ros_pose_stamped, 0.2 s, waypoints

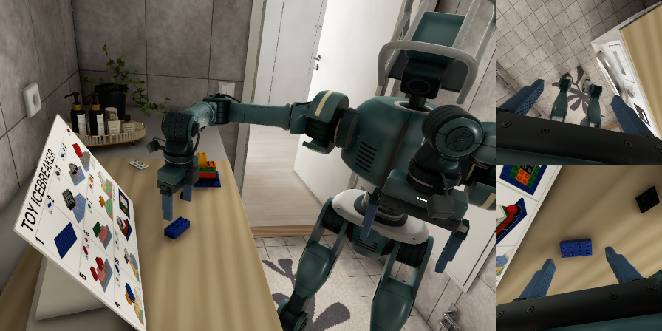R 449 -408 86, -1 0 -100, -98 -22 1, 82. L 438 79 223, 0 0 -100, 0 -100 0, 110. Base. Camera 957 57 562, -78 -43 -45, -53 84 12
right_pose: {position: {x: 0.4493, y: -0.4077, z: 0.0863}, orientation: {x: 0.782, y: -0.624, z: -0.004, w: 0.006}}
right_gripper: {position: 0.0818}
left_pose: {position: {x: 0.4381, y: 0.0787, z: 0.2227}, orientation: {x: -1.000, y: 0.000, z: -0.001, w: 0.000}}
left_gripper: {position: 0.1100}
base: {forward: 0.0000, left: 0.0000, turn_left: 0.000}

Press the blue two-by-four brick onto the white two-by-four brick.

right_pose: {position: {x: 0.4546, y: -0.4051, z: 0.0698}, orientation: {x: 0.743, y: -0.670, z: -0.002, w: 0.002}}
left_pose: {position: {x: 0.4380, y: 0.0788, z: 0.2224}, orientation: {x: -1.000, y: 0.000, z: -0.001, w: 0.000}}
base: {forward: -0.0001, left: -0.0003, turn_left: 0.000}
